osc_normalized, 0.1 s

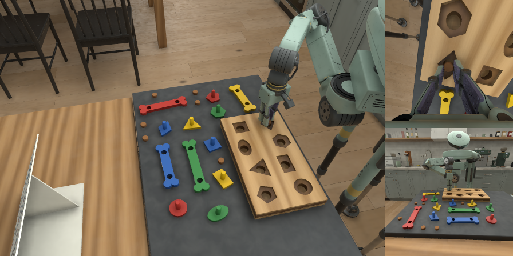R 458 33 59, 0 0 -100, 76 64 0, 21. Base. Camera 555 789 822, 15 -64 -75, -98 -22 -1

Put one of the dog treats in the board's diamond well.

[0.001, -0.002, -0.003, 0.000, 0.000, 0.000, 0.70, 0.000, 0.000, 0.000]
